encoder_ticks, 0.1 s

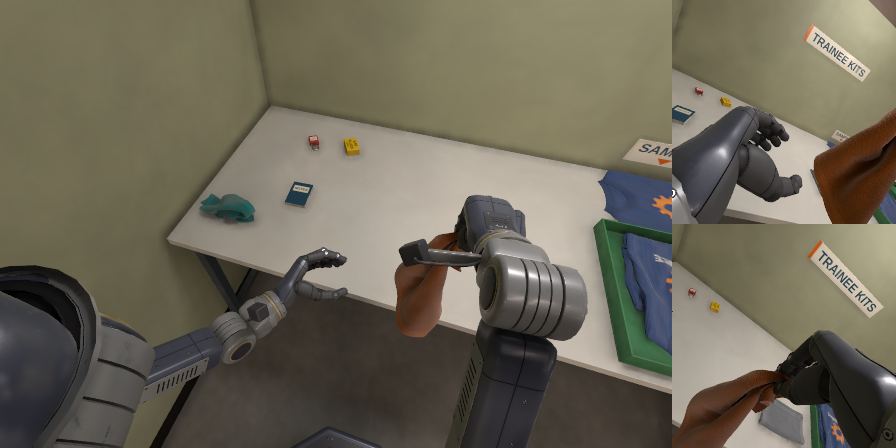R joints -70 23 46 127 -28 -83 1, 457 -72 445, 34 2 -94, 94 6 34, 0, tips 13 38 126, 22 52 126, 4 53 126, -12 47 122, -28 49 109. L joints -74 -41 36 91 29 27 67, 423 119 272, 41 -87 -26, -90 -35 -25, 49, tips 14 -15 124, 21 -79 126, 4 -79 125, -13 -79 122, -27 -82 109. Torso joints 820. Base. Head 18 52. Camera 104 25 874, 58 19 -79, 31 -95 0
1249,2309,2577,3495,1731,1100,2059,0,13,38,126,22,52,126,4,53,126,-12,47,122,-28,49,109,1210,1585,2460,3084,2378,2360,2809,49,14,-15,124,21,-79,126,4,-79,125,-13,-79,122,-27,-82,109,820,0,0,2048,2253,2641

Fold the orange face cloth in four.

1299,2315,2591,3509,1846,1082,1962,0,19,73,110,19,33,118,5,44,121,-12,46,122,-27,49,109,1209,1585,2460,3084,2378,2360,2809,49,15,-15,124,21,-78,126,4,-78,125,-13,-79,122,-27,-82,109,820,0,0,2048,2253,2641
